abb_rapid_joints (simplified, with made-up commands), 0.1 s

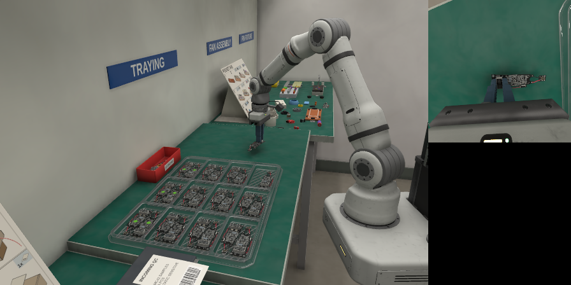R joints 57 26 102 0 53 -27, 342 -440 926, 0 0 -100, 50 87 0, 12. Torso joints 430. Base. Camera 490 873 1410, 3 -93 -35, -100 -2 -3
MoveAbsJ [57.3,25.6,102.0,-0.2,52.6,-27.4], v10, fine, tool0;
g_MoveTo 11.8;
Set_torso [429.7];
Set_base [0.0,0.0,0.0];

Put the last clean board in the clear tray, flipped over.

MoveAbsJ [52.9,20.0,110.8,0.1,49.4,-26.0], v400, fine, tool0;
g_MoveTo 8.5;
